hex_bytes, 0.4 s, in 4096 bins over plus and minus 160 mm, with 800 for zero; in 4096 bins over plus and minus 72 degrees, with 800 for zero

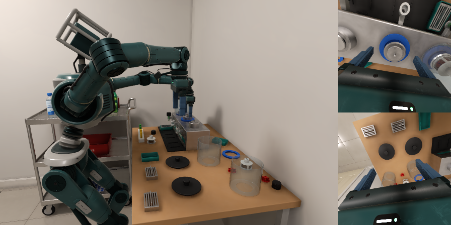R 39 182 766, 0 100 0, -18 0 98, 110. L 128 335 1282, 0 100 0, -18 0 98, 110. Base. Camera 504, 0 25 97, 100 0 0

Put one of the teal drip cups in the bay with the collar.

8008008008008008000009356D15FA7FC7DB7F34F2800800800
